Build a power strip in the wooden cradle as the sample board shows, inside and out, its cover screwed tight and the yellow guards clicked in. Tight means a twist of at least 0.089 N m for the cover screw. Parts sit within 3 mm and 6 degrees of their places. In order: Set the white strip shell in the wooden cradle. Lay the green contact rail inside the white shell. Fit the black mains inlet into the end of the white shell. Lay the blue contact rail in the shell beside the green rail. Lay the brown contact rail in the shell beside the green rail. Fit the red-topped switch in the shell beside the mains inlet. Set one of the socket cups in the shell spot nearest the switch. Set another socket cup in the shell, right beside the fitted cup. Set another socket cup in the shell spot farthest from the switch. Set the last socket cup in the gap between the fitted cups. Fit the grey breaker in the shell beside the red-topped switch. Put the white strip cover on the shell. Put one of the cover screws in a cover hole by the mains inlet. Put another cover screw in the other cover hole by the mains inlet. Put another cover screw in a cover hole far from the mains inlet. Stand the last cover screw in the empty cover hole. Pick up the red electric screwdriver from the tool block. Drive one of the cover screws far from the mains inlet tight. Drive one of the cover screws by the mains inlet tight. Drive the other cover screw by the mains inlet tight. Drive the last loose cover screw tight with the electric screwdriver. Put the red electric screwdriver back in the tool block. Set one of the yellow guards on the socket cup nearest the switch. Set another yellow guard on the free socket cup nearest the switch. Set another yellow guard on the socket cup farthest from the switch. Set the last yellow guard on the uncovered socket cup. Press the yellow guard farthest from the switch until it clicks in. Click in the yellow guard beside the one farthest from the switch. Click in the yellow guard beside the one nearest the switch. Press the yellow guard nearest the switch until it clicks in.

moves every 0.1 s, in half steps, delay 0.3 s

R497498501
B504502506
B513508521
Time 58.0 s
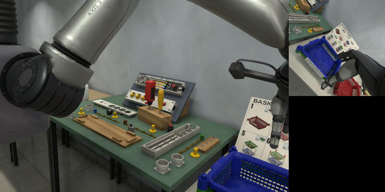C515 R567540343500600500562500579081t513490603i518589604m503590605r489590602e497467359

B523515538
B531519550
B533521554
B529519548
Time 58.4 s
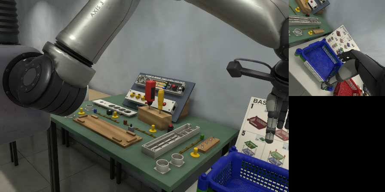C515 R567540352500600501558499581081t513490603i518589604m503590605r489590602e497467364

B521513535
B509505516
hold
hold
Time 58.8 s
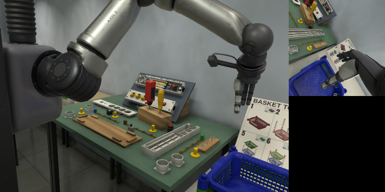C515 R568540391500600499547501588081t513490603i518589604m503590605r489590602e496467392

hold
hold
hold
hold
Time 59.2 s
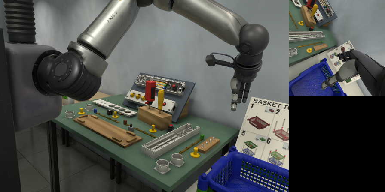C515 R568540395500600500544500590081t513490603i518589604m503590605r489590602e496467397

hold
R498470499
R493442497
R473418477
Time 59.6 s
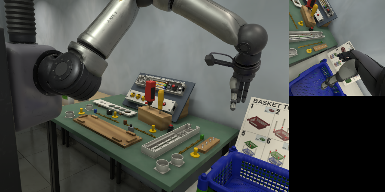C515 R568540396500600500544500590081t513490603i518589604m503590605r489590602e496467397

R451416449e460478501
R428438421e463484509
R415466406e470488508
R421486413e481492507
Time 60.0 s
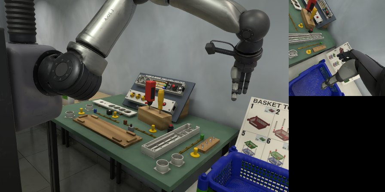C515 R567533395500600500544500590081t513490603i518589604m503590605r489590602e493465397

R435494431e492498507
R458498457e499502506
hold
hold
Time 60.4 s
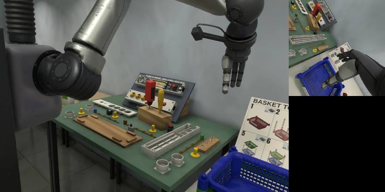C515 R553525380500600500544499590081t513490603i518589604m503590605r489590602e487463398

R496500500
hold
hold
hold
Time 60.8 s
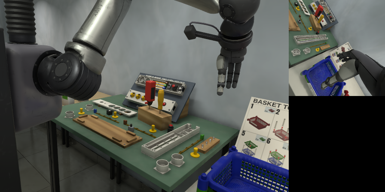C515 R549525376500600500544500590081t513490603i518589604m503590605r489590602e487463399

R503500499499500497500
R510504498496500494500
R518510495492500488500
R527516493490500482500e505500498
R535522490487500476500e504500495
R543524487482500472500e505500494
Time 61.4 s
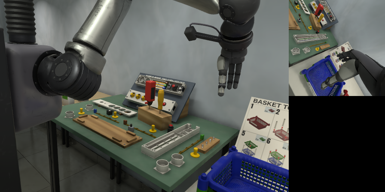C515 R550525376502600499544500590081t513490603i518589604m503590605r489590602e487463399

R550528481477500470500e506502496
R556530477472500465500e507502494
R561532473466502463500e507502494
R560532466462504463500e507502494
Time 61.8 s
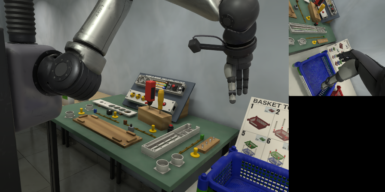C515 R557529373515598491544502590081t513490603i518589604m503590605r489590602e488463399

R558530458455506464500e509502495
R553530452449508468500e509502495
R545530446443512472500e511504496
R534530441440514477500e510504493
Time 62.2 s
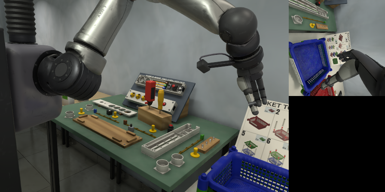C515 R567534368532591475546508588081t513490603i518589604m503590605r489590602e489463398

R523526440438520483500e510504493
R516522450445528486500e511502490
R518512480462542487500e510502487
R525504527495560482500e508500482
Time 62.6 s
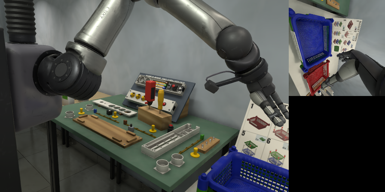C515 R576539357545569443555529578081t513490603i518589604m503590605r489590602e491464397

R530500579530574478500e507500479
R519508627550574486500e511500481
R499524662547554508500e517506486
R475542680530518536500e525514494
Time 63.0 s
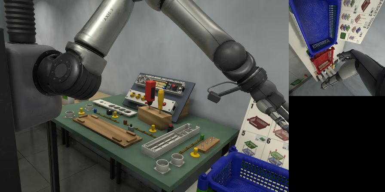C515 R580541355532555423576535556081t513490603i518589604m503590605r489590602e492464395

R455554675512482556500e529520500
R442556661502454567500e531522505
R436552646500436568500e532524506
R430544640503426565500e531524505
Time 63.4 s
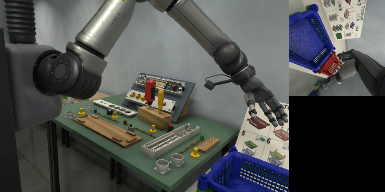C515 R580546381508572431586530541081t513490603i518589604m503590605r489590602e495465393

R425536635509422561500e529524504
R422528634516418558500e526524505
R421518629523418555500e526522505
R420508624530418551500e524522504
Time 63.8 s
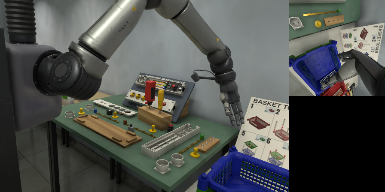C515 R569555407503574433550557565081t513490603i518589604m503590605r489590602e500469394

R423498617535420544500e523522502
R424490608537424539500e522520501
R428482599540430533500e520518500
R434476591541436530500e517516501
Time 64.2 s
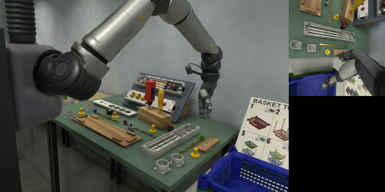C515 R556558429507584446496554584081t513490603i518589604m503590605r489590602e503472395

R439472580541442525500e515516500
R448470571541448521500e513514500
R453470560538456517500e512512499
R461472548534464513500e509510500
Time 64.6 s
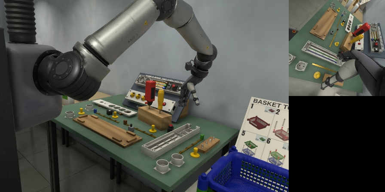C515 R546556445507594467457533584081t513490603i518589604m503590605r489590602e507475396

R469476539526472510500e507508499
R477482527521480507500e504506500
R484488517514488504500e504504500
R491492509
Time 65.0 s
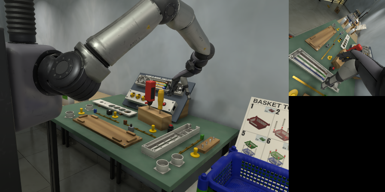C515 R537551457502600492431507572081t513490603i518589604m503590605r489590602e508477396

hold
hold
hold
hold
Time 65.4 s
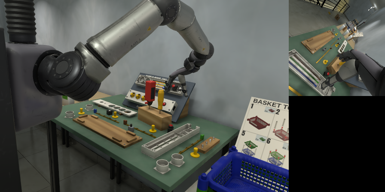C515 R535550461500600500426500567081t513490603i518589604m503590605r489590602e509478396

hold
R496498498
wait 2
R496498500
hold
R496498500500498500500
hold
R498502499t500503501i500497501m500497500r500497500
R498526499t500510503i500495502
R498558499t500502501i500498501
